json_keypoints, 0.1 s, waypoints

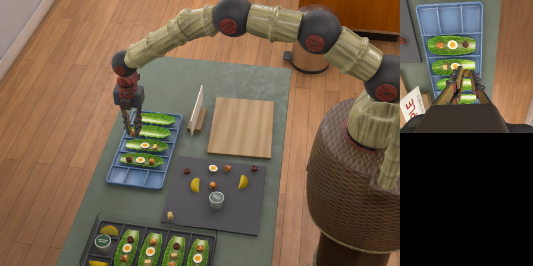R 803 37 947, -1 0 -100, 98 20 -1, 18. Base. Camera 46 1314 2316, 27 -67 -69, -93 -37 -1
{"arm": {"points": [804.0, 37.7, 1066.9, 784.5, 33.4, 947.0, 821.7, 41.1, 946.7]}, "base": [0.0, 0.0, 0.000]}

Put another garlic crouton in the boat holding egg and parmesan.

{"arm": {"points": [803.5, 37.6, 1051.9, 785.4, 33.9, 931.9, 820.8, 40.7, 931.8]}, "base": [0.6, 0.8, 0.000]}
